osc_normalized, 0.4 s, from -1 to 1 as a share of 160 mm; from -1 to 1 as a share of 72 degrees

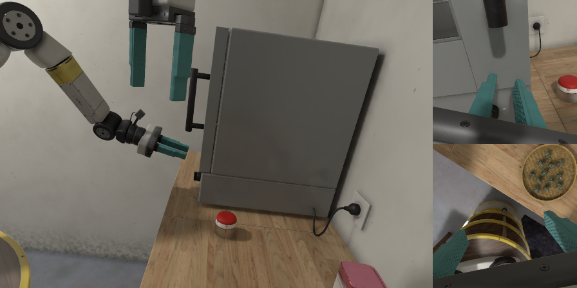R 463 -219 447, 0 0 -100, 0 -100 0, 110. L 760 44 178, 69 -69 -22, -72 -60 -35, 25. Camera 208 -607 515, 70 64 -33, 70 -70 13

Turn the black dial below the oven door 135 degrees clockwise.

[0.002, 0.002, -0.001, 0.000, 0.000, 0.000, -1.00, 0.027, 0.178, -0.390, -0.203, 0.048, 0.028, 0.05]
